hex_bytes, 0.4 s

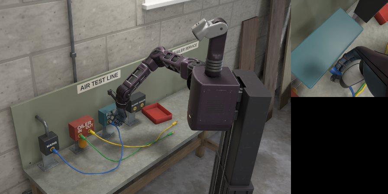R -148 957 1439, -54 75 -39, 42 64 65, 16, tips 14 25 104, 18 54 105, 4 54 105, -11 53 102, -25 56 93. Base. Camera 1096, 2 48 88, 100 -3 0

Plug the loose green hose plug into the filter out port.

7F68027E8800800800A768047CA7FC8038287FA7FF82A7F880084F80480E83F7FE7FC8037FF
